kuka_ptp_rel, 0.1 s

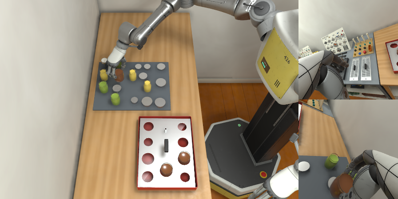R joints 60 63 -70 85 83 -39 1, 747 -349 128, 0 0 -100, 83 55 0, 47, tips 13 18 134, 26 80 135, 7 81 135, -11 45 61. L joints 66 131 -65 133 -91 52 -133, 384 448 362, 0 0 -100, -95 -30 0, 104, tips 9 10 133, 25 -112 135, 6 -113 135, -11 -113 131. Torso joints 791. Base. Camera 809 595 1268, -13 -54 -83, -97 24 0

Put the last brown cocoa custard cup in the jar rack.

R: PTP_REL {A1 0.72, A2 -0.73, A3 -0.53, A4 2.13, A5 -2.76, A6 -0.43, A7 3.48}
R: GRIP(31.7)
L: PTP_REL {A1 0.00, A2 0.05, A3 -0.03, A4 0.03, A5 -0.01, A6 -0.04, A7 0.00}
